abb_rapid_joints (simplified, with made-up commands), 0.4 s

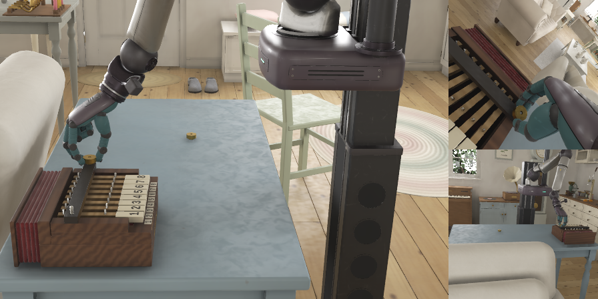R joints -36 60 -27 114 -29 -31 45, 514 115 903, -1 0 -100, 97 25 -1, 19, tips 15 29 124, 24 64 125, 6 62 124, -10 43 56, -22 42 51. Torso joints 836. Base. Camera 297 1425 1431, -5 -93 -36, -100 4 2
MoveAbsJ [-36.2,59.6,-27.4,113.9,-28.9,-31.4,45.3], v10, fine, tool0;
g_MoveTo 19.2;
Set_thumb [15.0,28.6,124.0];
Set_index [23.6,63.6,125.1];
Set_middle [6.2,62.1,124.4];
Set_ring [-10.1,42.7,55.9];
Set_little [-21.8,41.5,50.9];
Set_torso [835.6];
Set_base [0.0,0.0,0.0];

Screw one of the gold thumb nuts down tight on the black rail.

MoveAbsJ [-63.7,71.6,-45.8,103.0,21.8,16.3,72.0], v300, fine, tool0;
g_MoveTo 3.0;
Set_thumb [17.3,48.2,117.9];
Set_index [22.0,54.3,122.1];
Set_middle [6.1,56.2,121.7];
Set_ring [-10.2,42.9,55.6];
Set_little [-21.4,41.5,50.9];
Set_base [0.1,0.1,0.0];
